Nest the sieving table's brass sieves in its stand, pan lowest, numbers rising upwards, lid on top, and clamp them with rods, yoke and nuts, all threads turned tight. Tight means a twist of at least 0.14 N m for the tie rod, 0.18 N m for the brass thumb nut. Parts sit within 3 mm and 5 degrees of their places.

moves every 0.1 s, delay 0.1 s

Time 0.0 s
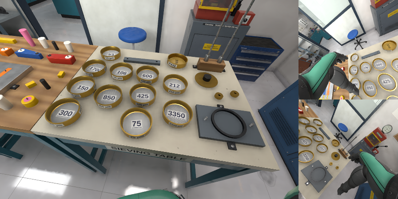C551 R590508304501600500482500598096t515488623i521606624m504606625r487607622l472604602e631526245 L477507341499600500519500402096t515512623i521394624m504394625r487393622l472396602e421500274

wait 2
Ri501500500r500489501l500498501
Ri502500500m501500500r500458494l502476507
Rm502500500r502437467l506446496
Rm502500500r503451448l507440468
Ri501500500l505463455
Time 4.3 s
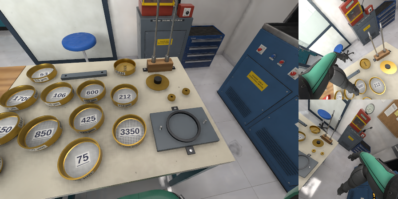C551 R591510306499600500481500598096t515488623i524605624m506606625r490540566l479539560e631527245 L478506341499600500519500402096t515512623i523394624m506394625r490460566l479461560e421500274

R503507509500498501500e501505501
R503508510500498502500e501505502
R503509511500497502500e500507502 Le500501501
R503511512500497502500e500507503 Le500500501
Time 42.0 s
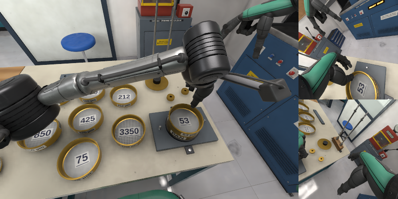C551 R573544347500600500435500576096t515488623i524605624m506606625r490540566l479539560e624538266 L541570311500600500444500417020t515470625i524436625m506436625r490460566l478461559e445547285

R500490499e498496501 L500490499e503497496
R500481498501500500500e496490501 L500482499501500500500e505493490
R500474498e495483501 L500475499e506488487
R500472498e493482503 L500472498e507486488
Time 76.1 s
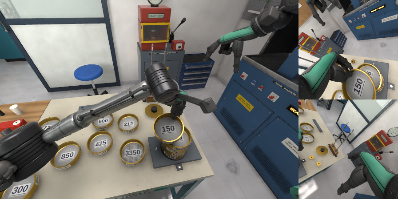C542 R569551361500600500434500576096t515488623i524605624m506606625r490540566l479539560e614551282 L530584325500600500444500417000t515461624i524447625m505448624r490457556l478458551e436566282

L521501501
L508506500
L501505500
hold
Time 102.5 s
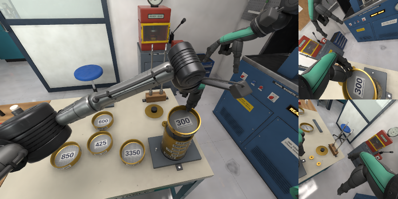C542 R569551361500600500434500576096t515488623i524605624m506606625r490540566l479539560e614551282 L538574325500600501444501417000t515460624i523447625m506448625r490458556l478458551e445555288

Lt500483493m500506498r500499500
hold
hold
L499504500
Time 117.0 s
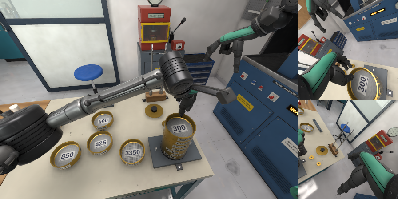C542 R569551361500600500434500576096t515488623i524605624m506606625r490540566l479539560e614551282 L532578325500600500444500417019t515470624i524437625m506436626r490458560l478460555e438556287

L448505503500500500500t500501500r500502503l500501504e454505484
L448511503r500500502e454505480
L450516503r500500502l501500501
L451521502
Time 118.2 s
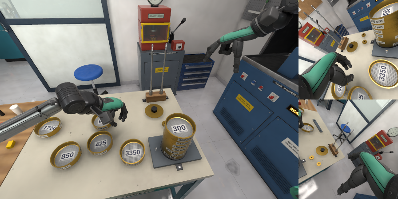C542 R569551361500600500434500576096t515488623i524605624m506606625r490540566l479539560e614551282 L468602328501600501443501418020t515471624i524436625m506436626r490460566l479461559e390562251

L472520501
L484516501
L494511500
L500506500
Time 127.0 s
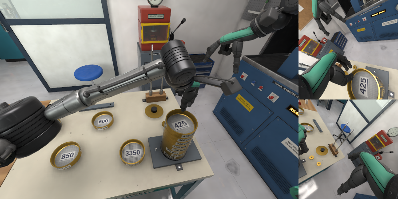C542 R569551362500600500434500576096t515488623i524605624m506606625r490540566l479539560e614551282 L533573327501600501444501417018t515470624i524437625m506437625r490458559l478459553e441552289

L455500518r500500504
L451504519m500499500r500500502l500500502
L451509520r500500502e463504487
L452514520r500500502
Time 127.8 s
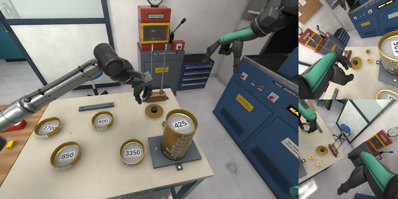C542 R569551362500600500434500576096t515488623i524605624m506606625r490540566l479539560e614551282 L495582343501600500444501417020t515470625i524436625m506435625r490460566l479460559e414556278

L456526518
L456526518
L457526517
L457526518e486502487
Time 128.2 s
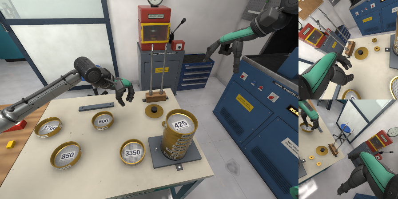C542 R569551362500600500434500576096t515488623i524605624m506606625r490540566l479539560e614551282 L474595351500600500443500418020t515470625i524436625m506435625r490460566l478461559e404561269

L457526518501500500500
L458525517
L465523514
L473520510
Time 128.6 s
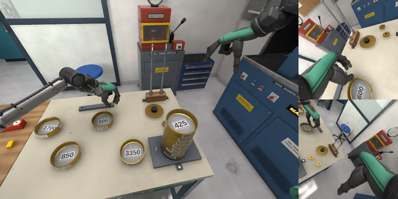C542 R569551361500600500434500576096t515488623i524605624m506606625r490540566l479539560e614551282 L457605357501600500443501418020t515470625i524436625m506435625r490460566l478461559e401562265

L485516506
L495512502
L500506500
L500502500
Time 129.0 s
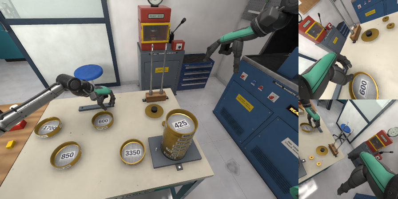C542 R569551361500600500434500576096t515488623i524605624m506606625r490540566l479539560e614551282 L452611359500600500443500418020t515470625i524436625m506435625r490460566l478461559e401563264

hold
hold
hold
L500502500
L500506500
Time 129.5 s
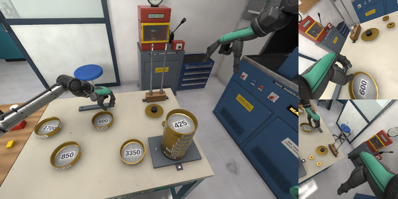C542 R569551361500600500434500576096t515488623i524605624m506606625r490540566l479539560e614551282 L452611359500600500443501418020t515470625i524436625m506435625r490460566l478461559e401564264

L500514499
L500519499500499500500
L500520499
L500518500t500497499i500502500m500502500
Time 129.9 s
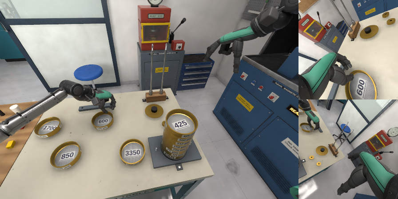C542 R569551361500600500434500576096t515488623i524605624m506606625r490540566l479539560e614551282 L452617359500600500444501417020t515470625i524436625m506435625r490460566l478461559e402566264

L500514500t500496499i500501500m500501500
L500510500t501491498i499503499m500503499r500500499l501499499
Lt500501500i500501500m500501500r500500501l501500500
Lt500497499i500502500m500502500r500500499
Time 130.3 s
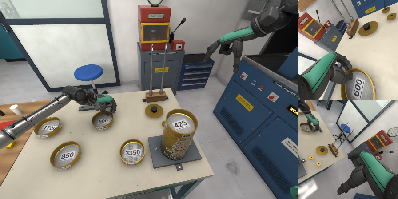C542 R569551361500600500434500576096t515488623i524605624m506606625r490540566l479539560e614551282 L452623359500600500444501417012t516464623i523438625m506438625r490460566l479461559e403568263

Lt499503501i500500501m500501501r500500501l500500501
Lt500498501i500504501m500504501
Li500504500m500505500
Lt500496501i500506500m500506500
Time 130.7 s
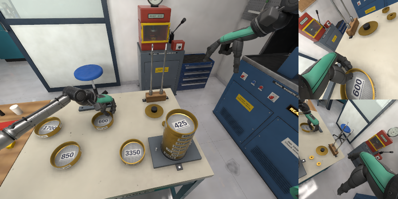C542 R569551361500600500434500576096t515488623i524605624m506606625r490540566l479539560e614551282 L452623359500600501444501417008t515465624i524441626m506441626r490460567l479461560e403568263

Lt500495500i500506500m500506500
Lt500494500i500506500m500505500
Lt500497499i500502499m500502499r500500499
Lt500492497i499503498m499503498r500500498l500500499
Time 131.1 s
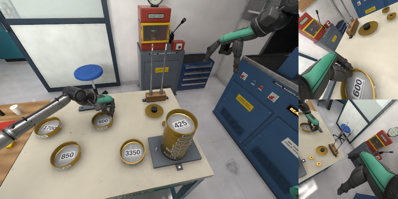C542 R569551361500600500434500576096t515488623i524605624m506606625r490540566l479539560e614551282 L452623359500600501444501417000t515461625i524447626m507447626r490460567l479461560e403568263

Lt501486494i498506497m499506496r500500497l500500497
Lt502483493i498508497m499507496r500500497l501500497
Lr500500497
Lr500500497l501499497
L500497500r500500497
L500493500r500500497l500500498
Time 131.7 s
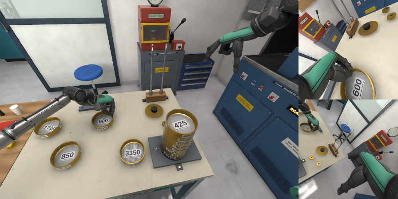C542 R569551361500600500434500576096t515488623i524605624m506606625r490540566l479539560e614551282 L452623359500600501444501417000t515459624i524447625m506447625r490460562l479461556e403568263

L500484499r500499497l500500498
L500473499
L504463498r500499498l500499498e493485503
L512456495
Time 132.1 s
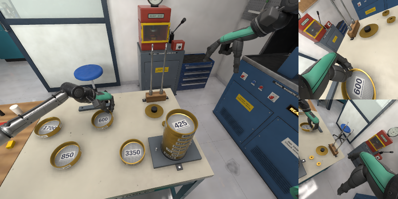C542 R569551361500600500434500576096t515488623i524605624m506606625r490540566l479539560e614551282 L452617359500600501444501417000t515459624i524447625m506447625r490459558l479460553e402566263

L521456491
L531461486t501484494r499499499l500499499
L539466484499501500500
L541468483
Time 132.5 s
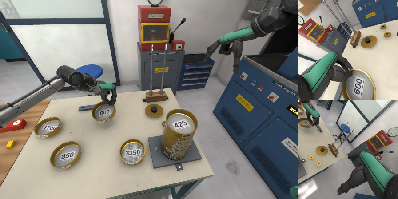C542 R569551361500600500434500576096t515488623i524605624m506606625r490540566l479539560e614551282 L461599355500600501444501417000t515459624i524447625m506447625r490459557l478459552e400560266

L542468483r500499499
L541469482
L542469482
L541469483
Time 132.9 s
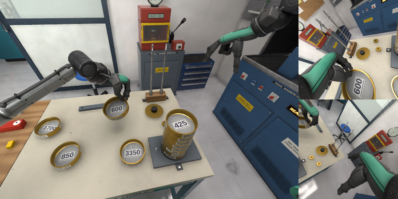C542 R569551361500600500434500576096t515488623i524605624m506606625r490540566l479539560e614551282 L478586348500600501444501417000t515459624i524447625m506447625r490458556l478458551e405558271

L541469483e520485519
L541469483
L542470482
L543472481
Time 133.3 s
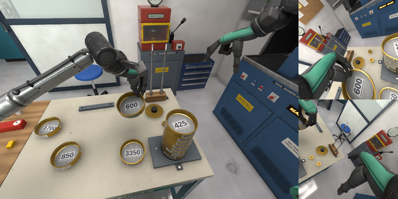C542 R569551361500600500434500576096t515488623i524605624m506606625r490540566l479539560e614551282 L498571341500600501444501417000t515460624i524447625m506447625r490458556l478458551e416551281

L544476481
L546481481
L548487480
L549493480
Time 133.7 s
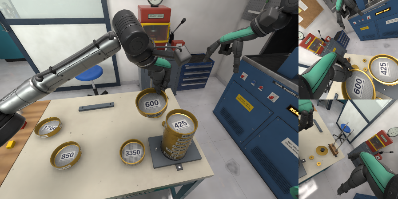C542 R569551361500600500434500576096t515488623i524605624m506606625r490540566l479539560e614551282 L515563334501600501444501417000t515460624i524447625m506447625r490458556l478458551e426547286

L545498481
L537500484
L526503489499500500500e520495503
L513507495
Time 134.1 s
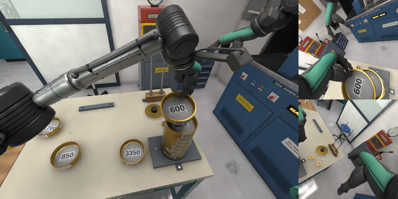C542 R569551361500600500434500576096t515488623i524605624m506606625r490540566l479539560e614551282 L533561326500600501444501417000t515460624i524447625m506447625r490458556l478458551e441544290

L504506498
L500503499
hold
hold
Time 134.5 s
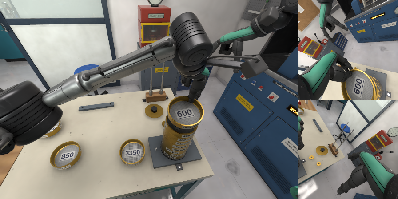C542 R569551361500600500434500576096t515488623i524605624m506606625r490540566l479539560e614551282 L537564325500600500444500417000t515460624i524447625m506447625r490458556l478458551e444544290

hold
hold
L499503500
L499506500
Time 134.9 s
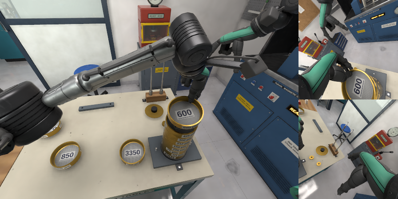C542 R569551361500600500434500576096t515488623i524605624m506606625r490540566l479539560e614551282 L537564325500600500444500417000t515460624i524447625m506447625r490458556l478458551e444544290

L499508500
L499508500
L499508500
L500509500
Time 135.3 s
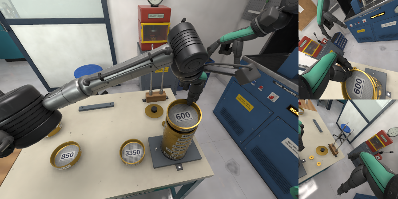C542 R569551361500600500434500576096t515488623i524605624m506606625r490540566l479539560e614551282 L537567325500600500444500417000t515460624i524447625m506447625r490458556l478458551e443546290

L500510499
L499510498t501483493m500506498r500499500
L499510499
L500509500
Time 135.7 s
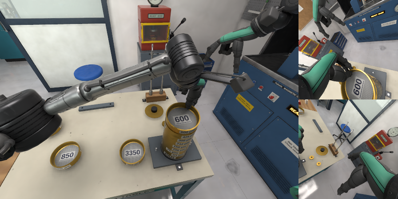C542 R569551361500600500434500576096t515488623i524605624m506606625r490540566l479539560e614551282 L537572325500600500444500417000t515459624i524447625m506447625r490457556l478458551e442549289

L501508502
L502506504
L502504503
L501501501
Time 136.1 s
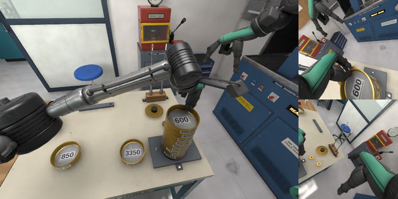C542 R569551361500600500434500576096t515488623i524605624m506606625r490540566l479539560e614551282 L537575326500600500444500417000t515459624i524447625m506447625r490457556l478458551e442550289

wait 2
Lt501488496i499506498m500505498
L501500500t500496498i499502499m500502499
Lt500501500i500499500m500499500
L500499500t500501500i500498500m500498500
L500495500t500501500i500498500m500498500
L499488500t500501500i500497500m500497500
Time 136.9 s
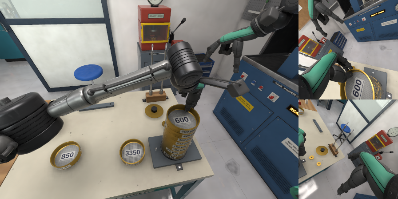C542 R569551361500600500434500576096t515488623i524605624m506606625r490540566l479539560e614551282 L537574326500600500444500417001t515462624i524446625m506446625r490457556l478458551e443549289

L494481499t500505500i500494500m500494500r500501501l500501501
L486477498t500509500i500491500m500491500r500500503l500500503
L470484497t500507500r500502506l500501503
L455494496r500501503l501502506e460502492
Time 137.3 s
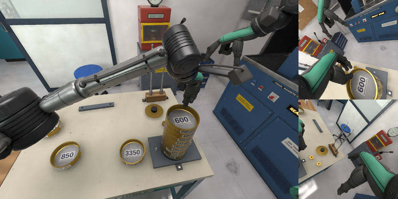C542 R569551361500600500434500576096t515488623i524605624m506606625r490540566l479539560e614551282 L533567325501600500444501417015t515468624i524438625m506438625r490457558l478459553e441547290

L446501495500500500500r500503504e451505487
L443503495r500502503l500500503
L443508495r500501503l500500502
L445513495t500501500r500500502
